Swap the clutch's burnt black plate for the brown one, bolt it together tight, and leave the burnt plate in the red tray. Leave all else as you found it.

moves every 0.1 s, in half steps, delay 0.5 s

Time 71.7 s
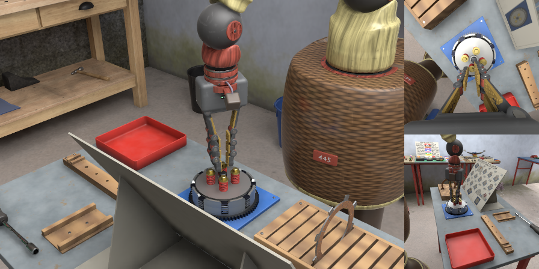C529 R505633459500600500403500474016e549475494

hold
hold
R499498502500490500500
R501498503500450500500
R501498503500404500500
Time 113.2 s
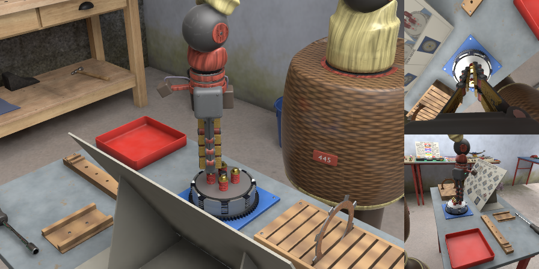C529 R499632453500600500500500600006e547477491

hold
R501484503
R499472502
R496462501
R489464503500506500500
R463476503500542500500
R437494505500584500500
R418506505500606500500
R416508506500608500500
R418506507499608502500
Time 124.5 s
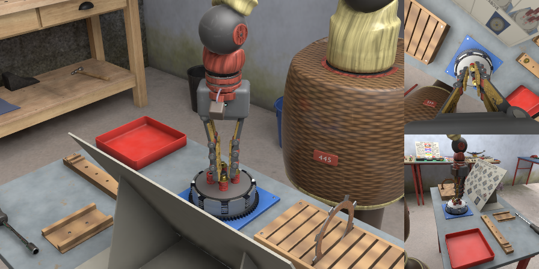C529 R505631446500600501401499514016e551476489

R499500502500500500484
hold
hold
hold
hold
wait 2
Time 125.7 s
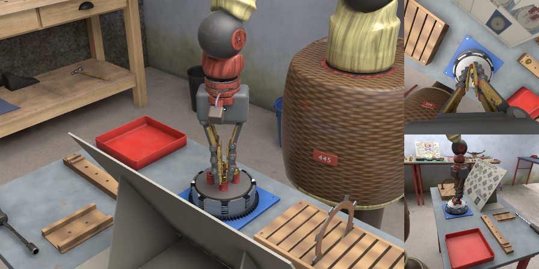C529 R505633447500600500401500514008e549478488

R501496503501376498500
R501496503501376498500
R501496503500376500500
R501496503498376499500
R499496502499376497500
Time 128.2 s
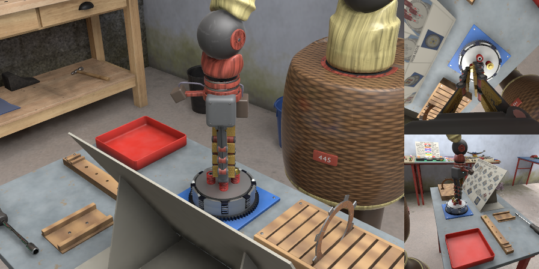C529 R505633446500600500501500600006e549478488

R502498501
hold
R502498501500500500510
hold
hold
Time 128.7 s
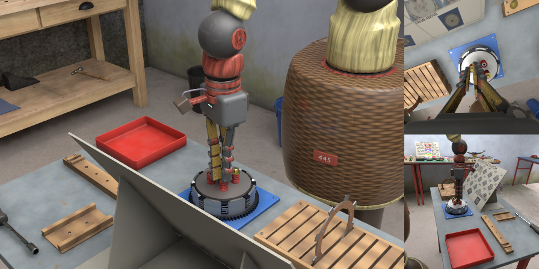C529 R505633446500600500453500588006e549477488

hold
hold
hold
R501498503
hold
R501496504
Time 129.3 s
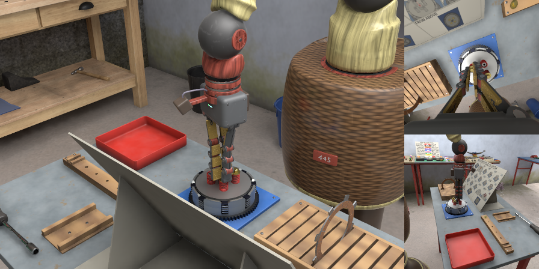C529 R505633446499600500453500589006e549477487

R501488504
R499482504500518500500
R499484502500562500500
R501494503500602500500
R499498502500620500500
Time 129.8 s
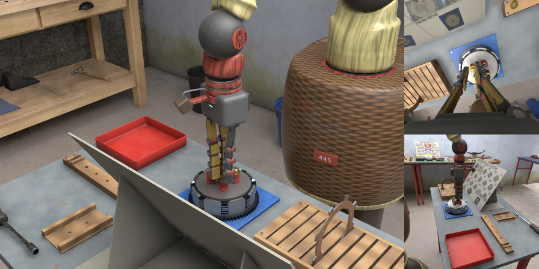C529 R505632446499600500453500588016e549477487

R499498502500622500500
R499496502500622500500
R501498503500622500500
R501498503502622501500
R501498503502620501500
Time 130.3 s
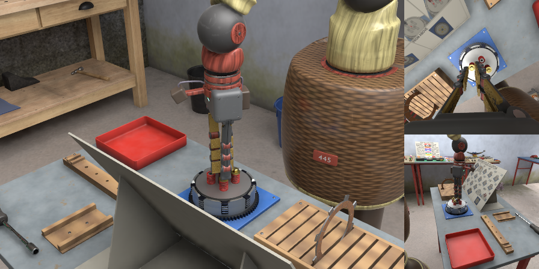C529 R505630447500600500491500600016e550476489

R502496501499620502500
R501496503499622502500
R501496503500622500500
R499498502500622500500
R501498503500622500500
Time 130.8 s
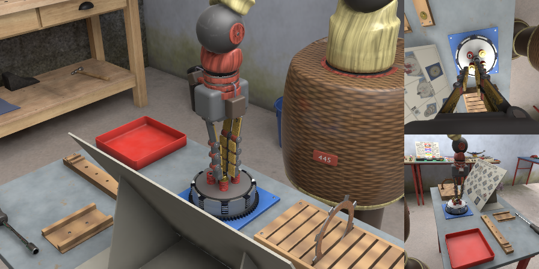C529 R505630447500600500584500554016e550476489

R501498503500622500500
R501496503500622500500
R501496503500622500500
R502496501500620500500
R502498501500620500500
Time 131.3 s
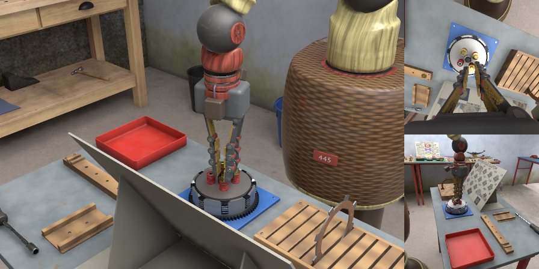C529 R505630447500600500587500450016e550476489

R502498501500622500500
R503498503502622501500
R501496503501622503500
R502500501499622502500
R502508501499622502500
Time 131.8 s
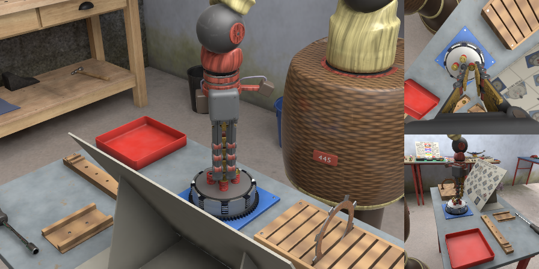C529 R505630447500600500496500400016e550476489

R501514503500604500500
R500508500500558500500
hold
R501498503500502500500
hold
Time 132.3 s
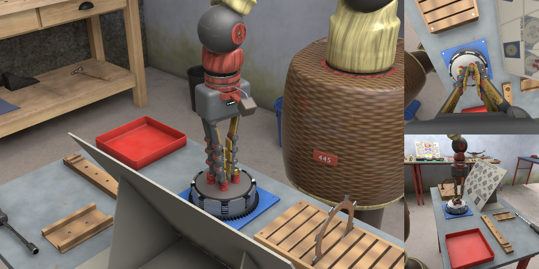C529 R505631447500600500409500458016e550476489

hold
R501500503500498500484
hold
hold
hold
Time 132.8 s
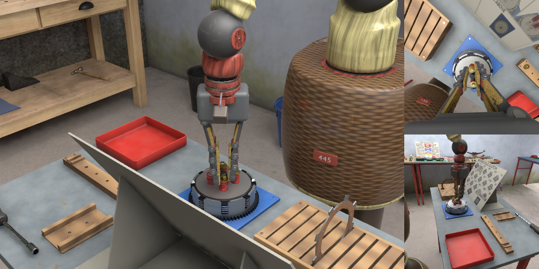C529 R505632447500600500400500505016e549477488

hold
hold
hold
hold
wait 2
R501498503500482500500
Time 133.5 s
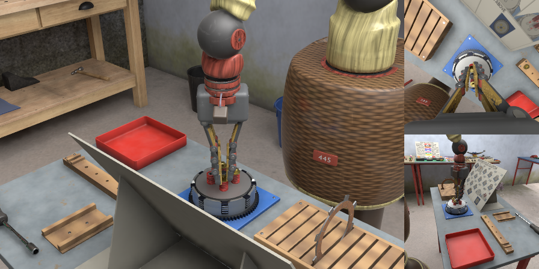C529 R505633447500600500400500504008e549477488

R501496503498438499500
R501496503498398499500
R501496503500380500500
R501498503500378500500
R499496502500378500500
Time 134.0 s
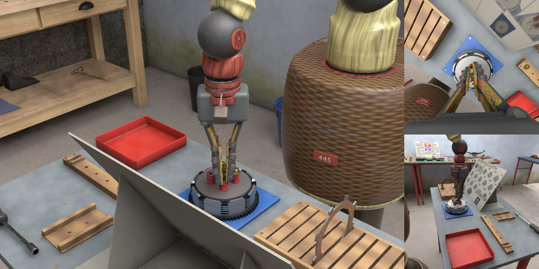C529 R505633447500600500400500504006e549477488

R499496502501376498500
R499496502501376498500
R499496502498378499500
R499496502498378499500
R499498502500378500500
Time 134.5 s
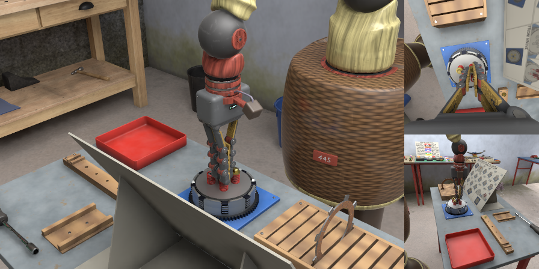C529 R505633447500600500430500429006e549477488

R500498500500376500500
R500496500500376500500
R500496500500378500500
R500496500500378500500
R500496500500378500500
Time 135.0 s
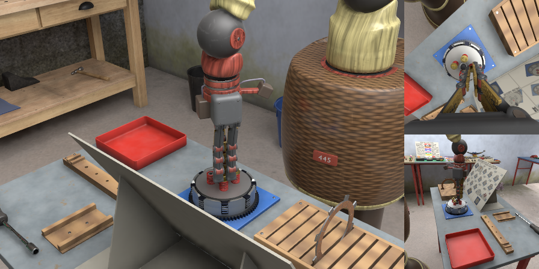C529 R505633447500600500532500405006e549477488

R502496501500376500500
R502496501500376500500
R502496501500378500500
R502496501501378498500
R502496501501378498500
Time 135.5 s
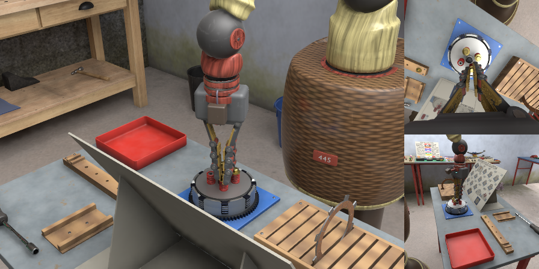C529 R505633447500600500599500485006e549477488

R502496501500376500500
R504496501498376499500
R503496503498378499500
R501498503500396500500
R501498503500440500500
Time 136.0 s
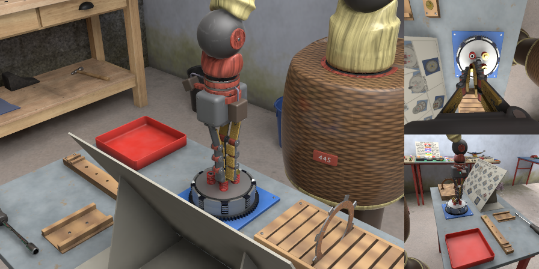C529 R505633446500600500558500581006e549477488

hold
hold
hold
hold
hold
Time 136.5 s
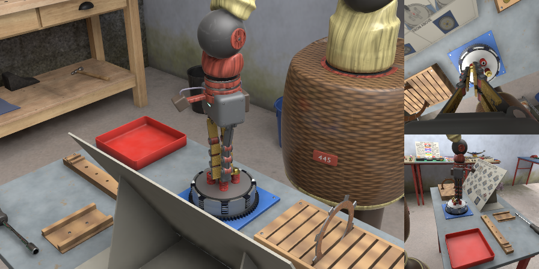C529 R505632446500600500457500591006e549477488

R499498504
hold
hold
R501500503500500500510
hold
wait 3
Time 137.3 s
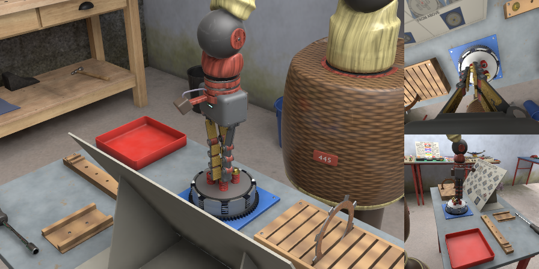C529 R505632446500600500450500586006e549477488

hold
R501500504
R501492504
R501484504500504500500
R499484502500540500500
R499490502500584500500
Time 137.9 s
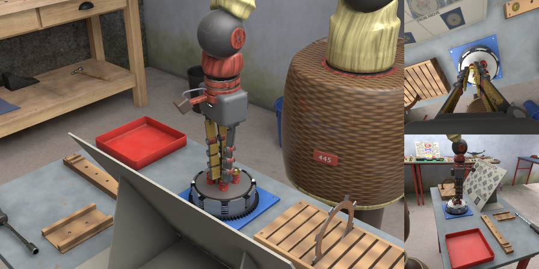C529 R505632447500600500450500586016e549477488

R500496500500612500500
R500498500500620500500
R501498503502622501500
R501496503502622501500
R501496503499622502500
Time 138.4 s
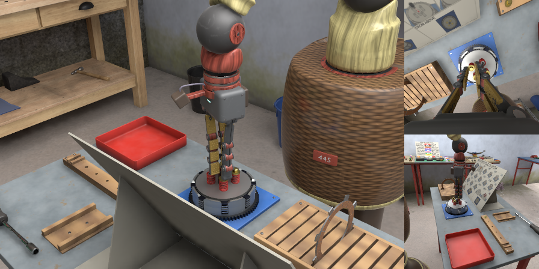C529 R505630447500600500467500594016e550476489

R499496502499622502500
R501498503500622500500
R499496502500622500500
R501498503500622500500
R501496503500622500500
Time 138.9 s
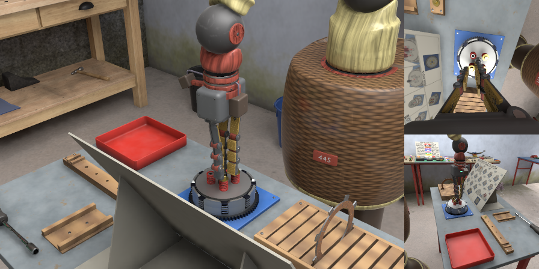C529 R505630447500600500567500574016e550476489

R501498503500622500500
R501496503500620500500
R501498503500620500500
R501496503500622500500
R501498503500622500500
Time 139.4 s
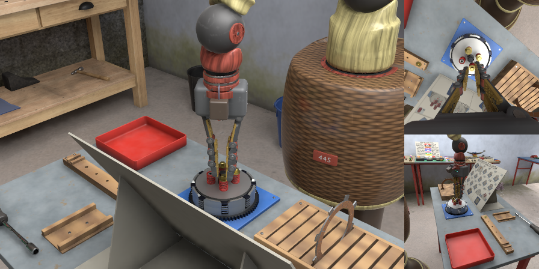C529 R505630447500600500597500474016e550476489

R501496503500622500500
R504498501500622500500
R502496501500622500500
R502498501502622501500
R502498501502622501500
